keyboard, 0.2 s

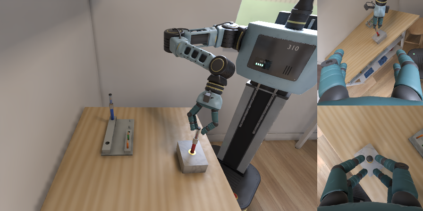R 176 397 459, -24 88 -41, -86 0 50, 21, tips 19 -19 129, 19 19 131, -19 14 130, -19 -14 130. L 474 231 311, -81 57 16, 46 43 78, 112, tips 19 66 131, 19 -66 131, -19 -66 131, -19 66 131. Base. Camera 551, 4 56 83, 100 -8 0

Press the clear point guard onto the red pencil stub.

R> z5 thumb 0 2 0 index 0 -2 0 middle 0 1 0 ring 0 -1 0
